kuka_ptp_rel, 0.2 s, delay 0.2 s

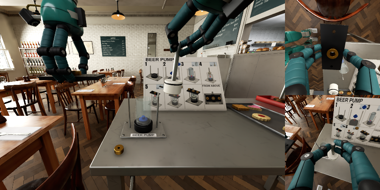R joints 82 60 -53 137 -133 86 -14, 469 -87 270, 78 24 -57, 29 -96 0, 4, tips 0 -11 145, 12 11 146, -12 11 146. L joints 91 57 -60 98 -83 101 62, 461 164 208, -1 0 -100, 100 0 -1, 53, tips 0 35 145, 12 -34 146, -12 -34 146. Torso joints 483. Base. Head 0 17. Camera 202 0 234, 96 0 -30, 0 -100 0

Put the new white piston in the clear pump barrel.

R: PTP_REL {A1 3.81, A2 -8.04, A3 -3.02, A4 -6.63, A5 -1.32, A6 4.83, A7 2.09}
R: GRIP(0.0)
L: PTP_REL {A1 0.03, A2 -0.01, A3 0.00, A4 0.07, A5 0.01, A6 0.01, A7 0.08}
L: GRIP(37.8)
